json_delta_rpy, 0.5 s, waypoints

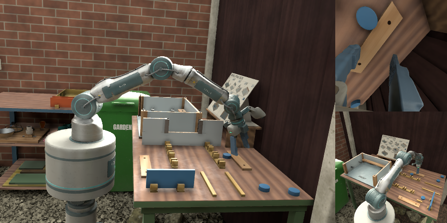R 839 37 840, 42 19 -89, 73 51 46, 71. Base. Camera 459 -1329 1312, -2 97 -23, 100 4 7

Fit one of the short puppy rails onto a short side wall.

{"arm": {"position": {"x": -1.9, "y": -6.4, "z": -15.4}, "rotation": {"roll": -3.6, "pitch": 13.8, "yaw": -20.8}}, "base": {"forward": 0.1, "left": -0.2, "turn_left": 0.0}}
